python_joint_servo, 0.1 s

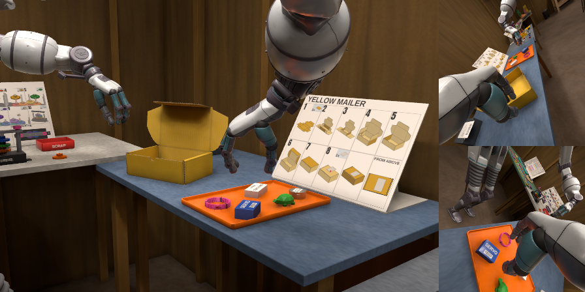R joints 31 89 -43 112 122 -52 -110, 456 -428 124, 28 7 -96, -28 96 -1, 64, tips 21 16 153, 30 100 155, 6 100 155. L joints 81 62 -81 104 115 -48 -67, 619 195 175, 12 -17 -98, -1 98 -17, 20, tips 21 -38 153, 30 -78 154, 6 -78 154. Torso joints 529. Base. Camera -427 -907 362, 83 53 -19, 54 -84 0
right.servo_j([0.548, 1.545, -0.750, 1.956, 2.123, -0.916, -1.919])
right.gripper.move(0.064)
right.move_thumb(0.021, 0.016, 0.153)
right.move_index(0.030, 0.100, 0.155)
right.move_middle(0.006, 0.100, 0.155)
left.servo_j([1.408, 1.078, -1.418, 1.817, 2.007, -0.831, -1.172])
left.gripper.move(0.020)
left.move_thumb(0.021, -0.038, 0.153)
left.move_index(0.030, -0.078, 0.154)
left.move_middle(0.006, -0.078, 0.154)
torso.move(0.529)
base.move(0.000, 0.000, 0.000)

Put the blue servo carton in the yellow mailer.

right.servo_j([0.484, 1.539, -0.796, 1.947, 2.121, -0.799, -1.947])
right.gripper.move(0.063)
right.move_thumb(0.021, 0.017, 0.153)
right.move_index(0.030, 0.099, 0.155)
right.move_middle(0.006, 0.099, 0.155)
left.servo_j([1.409, 1.078, -1.418, 1.818, 2.006, -0.831, -1.170])
left.move_thumb(0.021, -0.038, 0.154)
left.move_index(0.030, -0.078, 0.155)
left.move_middle(0.006, -0.078, 0.155)
